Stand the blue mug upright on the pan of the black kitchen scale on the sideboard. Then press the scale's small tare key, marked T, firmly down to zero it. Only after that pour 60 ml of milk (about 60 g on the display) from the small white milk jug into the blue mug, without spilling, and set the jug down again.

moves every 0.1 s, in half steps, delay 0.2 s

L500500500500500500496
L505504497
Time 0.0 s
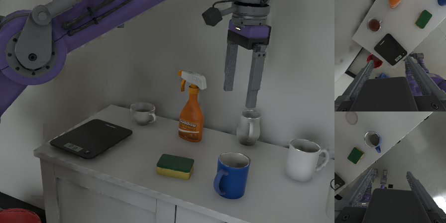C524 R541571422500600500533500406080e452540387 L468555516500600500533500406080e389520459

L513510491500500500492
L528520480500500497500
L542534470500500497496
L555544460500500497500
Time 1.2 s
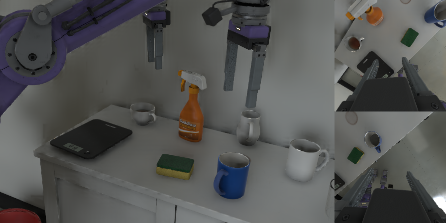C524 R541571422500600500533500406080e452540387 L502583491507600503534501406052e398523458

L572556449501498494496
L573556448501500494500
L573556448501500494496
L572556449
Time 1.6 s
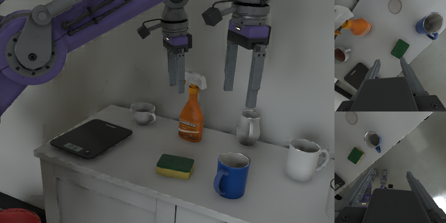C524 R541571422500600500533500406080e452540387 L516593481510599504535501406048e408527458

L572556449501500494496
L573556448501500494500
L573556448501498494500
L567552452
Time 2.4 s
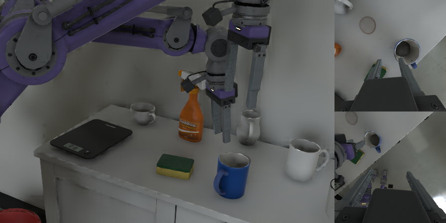C524 R541571422500600500533500406080e452540387 L544616461515599506536501407040e431544453

hold
hold
hold
hold
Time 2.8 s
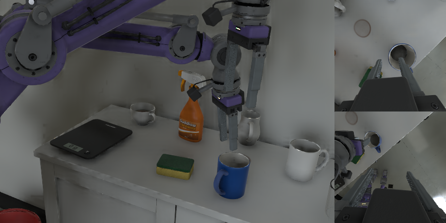C524 R541571422500600500533500406080e452540387 L546617459516599506536500407040e432546453

L501510502
L501522502
L504540502
L505552504
L505554504
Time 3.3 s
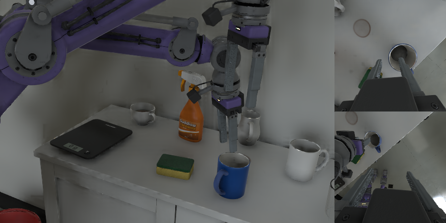C524 R541571422500600500533500406080e452540387 L547622459516598506536500407040e433547453

L504546502
L503532500
L502518499
L500508500
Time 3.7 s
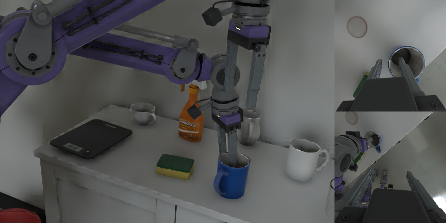C524 R541571422500600500533500406080e452540387 L547632460516598506536500407040e435550453

hold
hold
L500500500500500500460
hold
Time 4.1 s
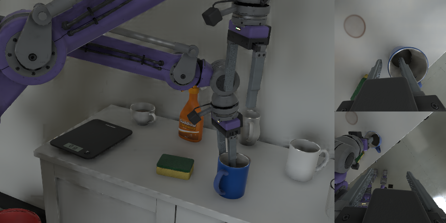C524 R541571422500600500533500406080e452540387 L547633460516599506536500407040e435550453

hold
hold
hold
hold
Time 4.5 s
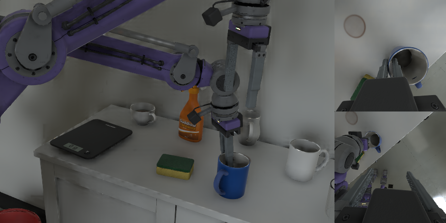C524 R541571422500600500533500406080e452540387 L547633460516599506536500407006e435550453

hold
hold
L498494501
L495484503
L486470508
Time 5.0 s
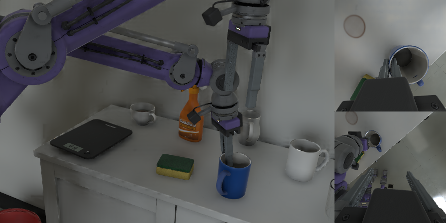C524 R541571422500600500533500406080e452540387 L547632460516598506536500407006e435550453

L474458516
L457452526
L441452537
L425456546
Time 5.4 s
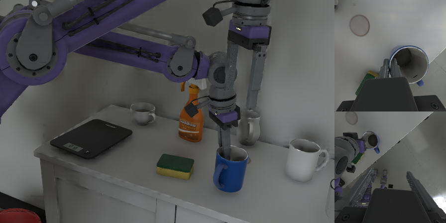C524 R541571422500600500533500406080e452540387 L542625463516598507536501407006e430543454

L416462550
L413470554
L412478556
L412486556
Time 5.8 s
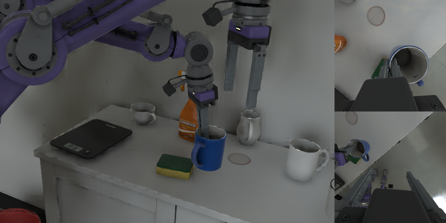C524 R541571422500600500533500406080e452540387 L525617474516598506536500407006e414531457

L409494555
L410498557
L410498557500502500500
L410500557
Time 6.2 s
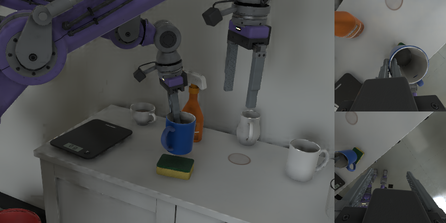C524 R541571422500600500533500406080e452540387 L505615487516598506536500407006e399523457

L409500558
L409500558
L410500557
L409502555
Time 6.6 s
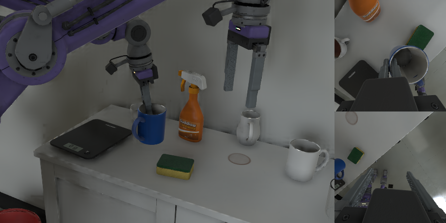C524 R541571422500600500533500406080e452540387 L486615500517598506535500406006e386519455

L409504555
L409506555
L411510554
L419516548
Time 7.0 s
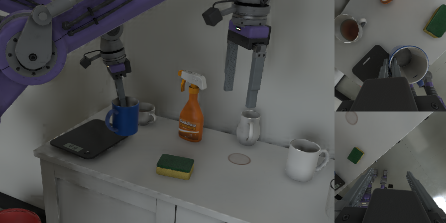C524 R541571422500600500533500406080e452540387 L469616510517598506535500406006e378517451

L431522542
L449530532
L465534520
L479532512
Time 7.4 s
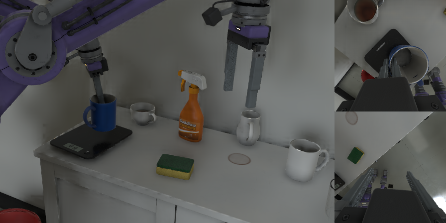C524 R541571422500600500533500406080e452540387 L452621520517598506535500406006e377517449

L490524507
L497516502
L500508500
hold
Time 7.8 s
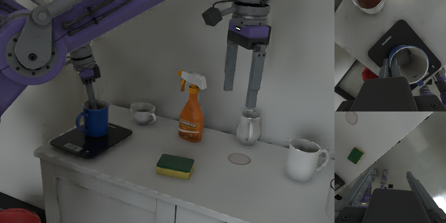C524 R541571422500600500533500406080e452540387 L448628523516598506535500406006e379517451

hold
L500502500500500500528
hold
hold
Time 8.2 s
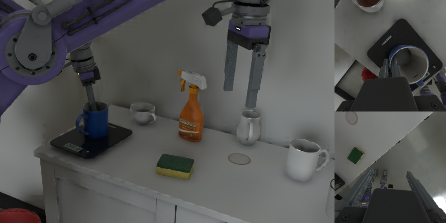C524 R541571422500600500533500406080e452540387 L448628523516598506535500406006e379517452

L502500499
hold
hold
L500498500
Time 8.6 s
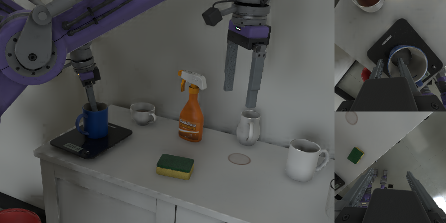C524 R541571422500600500533500406080e452540387 L449628523516598506535500406034e379517452

L498490501
L497480500
L496462498
L495446493
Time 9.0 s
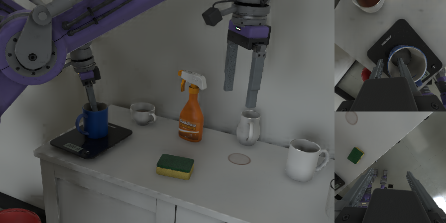C524 R541571422500600500533500406080e452540387 L448627523516598506535500406034e378517450

L493444480498496501500
L496452463498492504500
L500470441496486505500
L503486422496482505466
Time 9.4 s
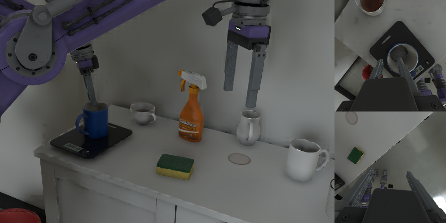C524 R541571422500600500533500406080e452540387 L447615518515599506537500407034e372517444

L505496408496478508500
L510504404494476509500
L512518413493476507500
L510532424493476507500
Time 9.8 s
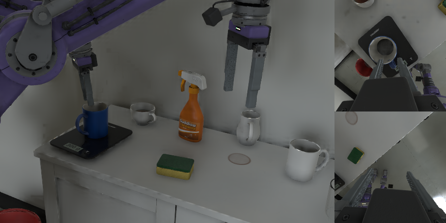C524 R541571422500600500533500406080e452540387 L448613500508600505552500414019e363517441

L505552442493478507500
L503568459493480507500
L501576474495484506500
L501574484496488505500
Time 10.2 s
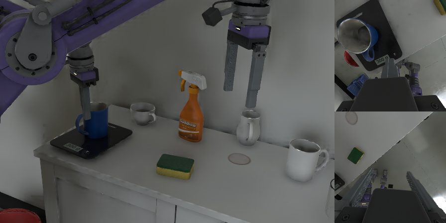C524 R541571422500600500533500406080e452540387 L450624487502600502565500424000e365517445

L500564493
L499550498498498501500
L499534498
L500522500
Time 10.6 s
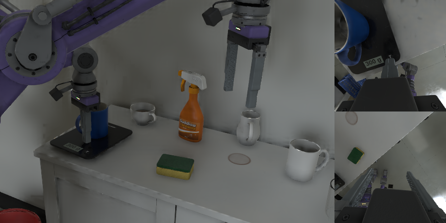C524 R541571422500600500533500406080e452540387 L450638485500600500569500428000e375517450

L500510500
hold
hold
L500502500
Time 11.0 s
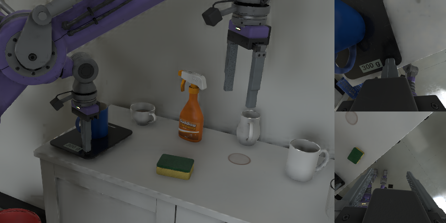C524 R541571422500600500533500406080e452540387 L450641484500600500569500428000e377517451

L501506502
L503510500
L501512502
L500512500
L500512500
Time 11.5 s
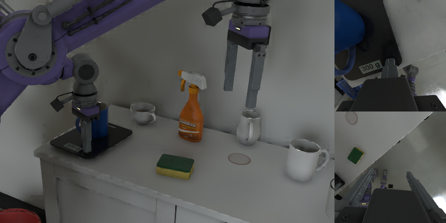C524 R541571422500600500533500406080e452540387 L450643485500600500569500428000e379517452

L500514500
L500500500
hold
hold
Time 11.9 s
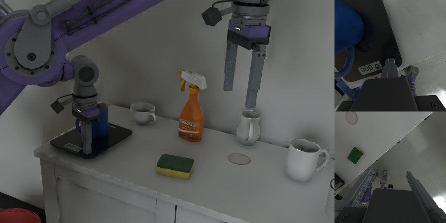C524 R541571422500600500533500406080e452540387 L450643485500600500569500428000e379518452

hold
hold
hold
L500482500
L500462500
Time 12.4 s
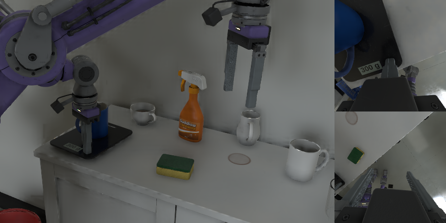C524 R541571422500600500533500406080e452540387 L450643485500600500569500428000e379518452

L500452500
L500454500
L500472500
L500490500
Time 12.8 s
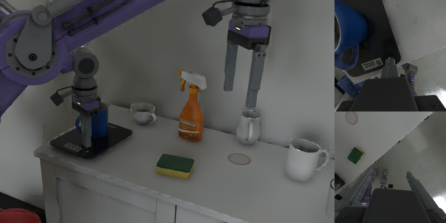C524 R541571422500600500533500406080e452540387 L450635485500600500569500428000e372517449

hold
hold
L511500502502498499510
L528498505504498495520
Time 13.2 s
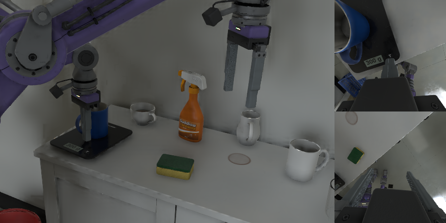C524 R541571422500600500533500406080e452540387 L450632485500600500569500428000e371517448

L552496507509496491500
L575494508513494491515
L593492510516494488500
L604490512520494486510
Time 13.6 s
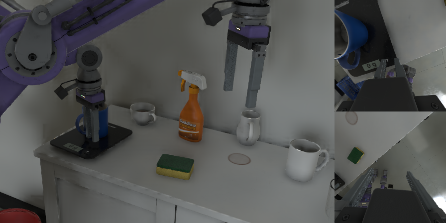C524 R541571422500600500533500406080e452540387 L458632486504600505571501430027e376517451

L608488514521492485500
L609488515520492483510
L611488514518492484500
L610486513518492484510
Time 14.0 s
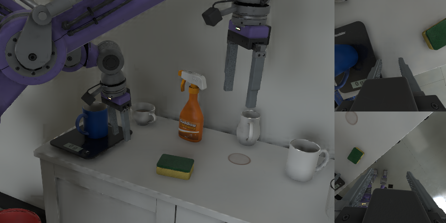C524 R541571422500600500533500406080e452540387 L483629489514597521576503435050e388519454

L610486513521494485500
L608488514521494485510
L608488514520492483500
L608486514520492483510
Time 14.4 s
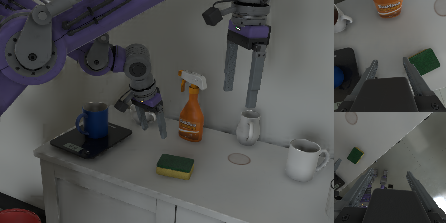C524 R541571422500600500533500406080e452540387 L507626491523591536579504439070e402524456

L608486514521492485500
L608486514521494485500
L608486514518494484500
L607484512518492484500
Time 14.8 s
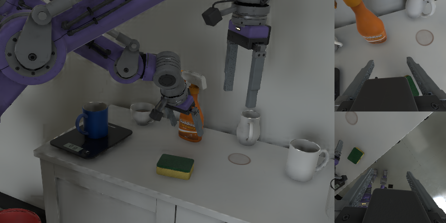C524 R541571422500600500533500406080e452540387 L528624494529582549583504444080e417533455

L607484512521492485500
L605484513521494485500
L591492521520494483500
L573500529518494484500
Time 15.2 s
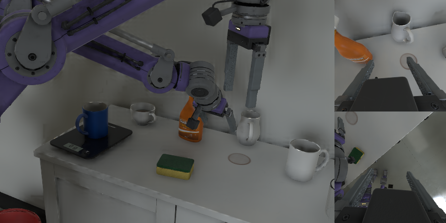C524 R541571422500600500533500406080e452540387 L551621496534571562586502450080e433547454

L549512534516494488500
L527520535511496492500
L513522528507498495500
L504518519
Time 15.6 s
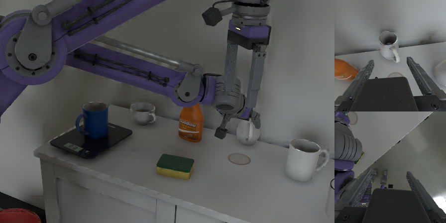C524 R541571422500600500533500406080e452540387 L566622503537559572589500454080e442559454

L501510509502500499500
hold
hold
hold
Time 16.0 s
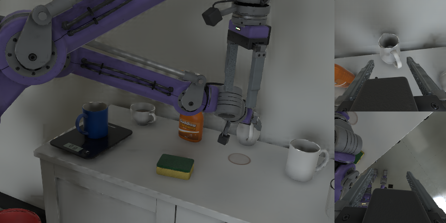C524 R541571422500600500533500406080e452540387 L566625506538557573589500454080e443561455

L502504506
L507510513
L513520525
L517528534
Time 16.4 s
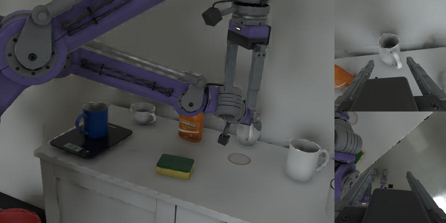C524 R541571422500600500533500406080e452540387 L567626507538557573589500454080e443562455

L519532540
L519534540
L520534538
L518530536
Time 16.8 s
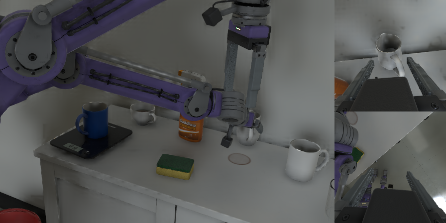C524 R541571422500600500533500406080e452540387 L571633516538557573589500454080e447571458

L516526530
L513522525
L508514519
L505508511
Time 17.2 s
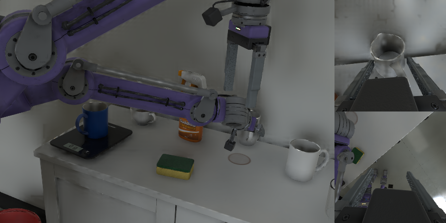C524 R541571422500600500533500406080e452540387 L575639522537557573589500454080e450581461

L503504505
hold
hold
L499500498500500500460
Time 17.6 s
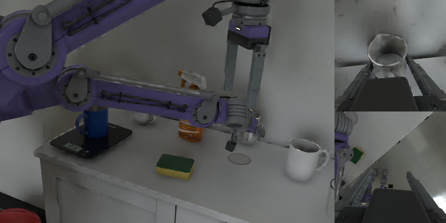C524 R541571422500600500533500406080e452540387 L575639523538557573589500454080e451584462

L500500500500500500460
L500500500500500500460
L500500500500500500490
L500500500500500500490
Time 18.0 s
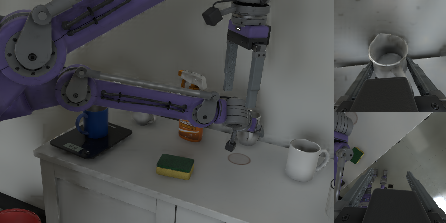C524 R541571422500600500533500406080e452540387 L575639523538557573589500454075e450584462

L500500500500500500490
hold
hold
hold
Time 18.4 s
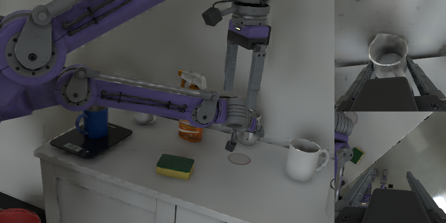C524 R541571422500600500533500406080e452540387 L575639523538557573589500454075e450584462

hold
L499496498
L498490497
L491482491499498498500
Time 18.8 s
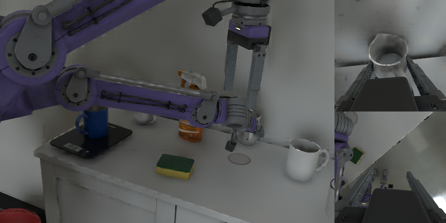C524 R541571422500600500533500406080e452540387 L575639523538557573589500454075e450584462

L484478484499494498500
L472474471497490500500
L462472461496486498500
L448472448493482497500
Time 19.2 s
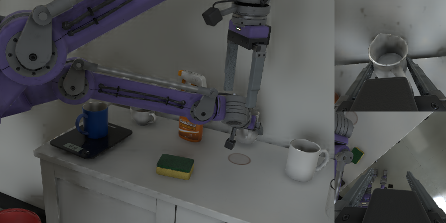C524 R541571422500600500533500406080e452540387 L572635520535558573591498458075e449577460

L440474440493476497500
L430476437490472497500
L421480438490472497500
L412482450490470497500
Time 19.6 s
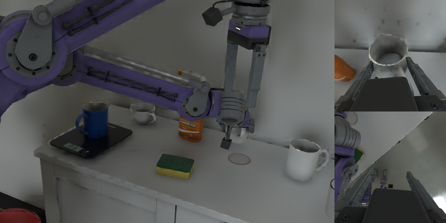C524 R541571422500600500533500406080e452540387 L559630508524561575596494473075e444563455

L406480461490470497500
L401480472490470497500
L397480483490468497500
L393482491490468497500
